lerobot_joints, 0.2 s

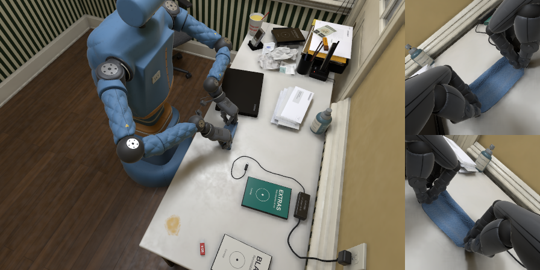R joints 89 51 -103 115 -145 46 -113, 552 -165 19, 7 9 -99, 93 36 10, 0, tips 16 40 125, 24 47 124, 6 55 125, -13 48 121. L joints 74 13 -86 102 23 -83 83, 539 -44 18, 7 -7 -99, -99 12 -8, 0, tips 16 -40 124, 24 -47 124, 6 -53 124, -13 -47 121. Torso joints 241. Camera 709 -804 1025, -21 52 -82, 93 38 0
{"right_j1.pos": 89.4, "right_j2.pos": 51.5, "right_j3.pos": -102.6, "right_j4.pos": 115.2, "right_j5.pos": -144.8, "right_j6.pos": 46.3, "right_j7.pos": -113.0, "right_grip.pos": 0, "right_thumb_x.pos": 15.6, "right_thumb_y.pos": 40.0, "right_thumb_z.pos": 124.6, "right_index_x.pos": 23.5, "right_index_y.pos": 47.4, "right_index_z.pos": 123.8, "right_middle_x.pos": 5.6, "right_middle_y.pos": 55.2, "right_middle_z.pos": 124.9, "right_ring_x.pos": -12.6, "right_ring_y.pos": 47.6, "right_ring_z.pos": 121.2, "left_j1.pos": 74.2, "left_j2.pos": 13.1, "left_j3.pos": -86.0, "left_j4.pos": 101.5, "left_j5.pos": 23.4, "left_j6.pos": -82.9, "left_j7.pos": 82.9, "left_grip.pos": 0, "left_thumb_x.pos": 15.9, "left_thumb_y.pos": -39.5, "left_thumb_z.pos": 124.5, "left_index_x.pos": 23.5, "left_index_y.pos": -47.4, "left_index_z.pos": 123.9, "left_middle_x.pos": 5.6, "left_middle_y.pos": -53.4, "left_middle_z.pos": 124.1, "left_ring_x.pos": -12.6, "left_ring_y.pos": -47.2, "left_ring_z.pos": 121.3, "t1.pos": 241.0}

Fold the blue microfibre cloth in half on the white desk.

{"right_j1.pos": 89.4, "right_j2.pos": 51.5, "right_j3.pos": -102.7, "right_j4.pos": 115.2, "right_j5.pos": -144.5, "right_j6.pos": 46.5, "right_j7.pos": -113.2, "right_grip.pos": 0, "right_thumb_x.pos": 17.6, "right_thumb_y.pos": 44.0, "right_thumb_z.pos": 121.6, "right_index_x.pos": 24.5, "right_index_y.pos": 54.4, "right_index_z.pos": 124.8, "right_middle_x.pos": 5.6, "right_middle_y.pos": 58.2, "right_middle_z.pos": 123.9, "right_ring_x.pos": -13.6, "right_ring_y.pos": 58.6, "right_ring_z.pos": 122.2, "left_j1.pos": 74.2, "left_j2.pos": 13.2, "left_j3.pos": -85.9, "left_j4.pos": 101.6, "left_j5.pos": 23.8, "left_j6.pos": -83.1, "left_j7.pos": 82.7, "left_grip.pos": 0, "left_thumb_x.pos": 17.9, "left_thumb_y.pos": -42.5, "left_thumb_z.pos": 121.4, "left_index_x.pos": 24.5, "left_index_y.pos": -53.4, "left_index_z.pos": 124.9, "left_middle_x.pos": 5.6, "left_middle_y.pos": -58.4, "left_middle_z.pos": 124.1, "left_ring_x.pos": -13.6, "left_ring_y.pos": -54.2, "left_ring_z.pos": 121.3, "t1.pos": 240.5}
